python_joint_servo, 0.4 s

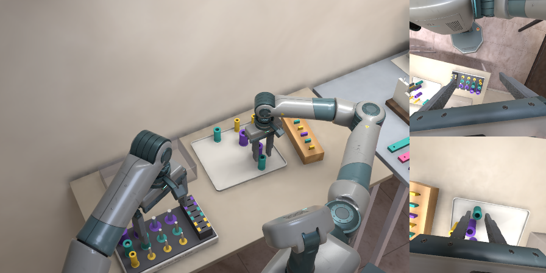R joints 93 76 -88 112 -88 94 -120, 498 -476 80, 0 0 -100, 41 91 0, 43. L joints 145 32 -88 101 144 -108 80, 369 132 488, 0 0 -100, 0 100 0, 128. Torso joints 613. Base. Camera -198 573 1550, 46 -49 -74, -76 -65 -4
right.servo_j([1.618, 1.325, -1.538, 1.958, -1.533, 1.642, -2.086])
right.gripper.move(0.043)
left.servo_j([2.523, 0.556, -1.530, 1.771, 2.506, -1.880, 1.392])
left.gripper.move(0.128)
torso.move(0.613)
base.move(0.000, 0.000, 0.000)

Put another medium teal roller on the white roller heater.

right.servo_j([1.569, 1.330, -1.555, 1.964, -1.569, 1.584, -2.087])
